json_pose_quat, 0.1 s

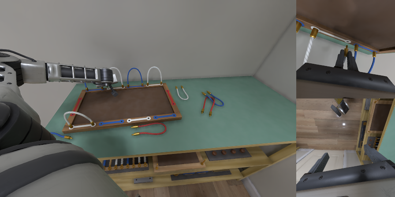R 300 -290 1054, 0 0 -100, 56 83 0, 110. L 432 595 912, 37 67 -64, -87 48 0, 12. Base. Head 35 41. Camera 108 49 1298, 61 44 -66, 58 -81 0
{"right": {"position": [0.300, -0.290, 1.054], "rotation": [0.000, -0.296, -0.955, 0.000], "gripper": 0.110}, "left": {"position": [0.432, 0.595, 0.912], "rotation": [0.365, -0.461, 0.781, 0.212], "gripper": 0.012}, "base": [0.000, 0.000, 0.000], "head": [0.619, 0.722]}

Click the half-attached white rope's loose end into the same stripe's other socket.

{"left": {"position": [0.432, 0.595, 0.910], "rotation": [0.368, -0.459, 0.779, 0.217], "gripper": 0.000}}
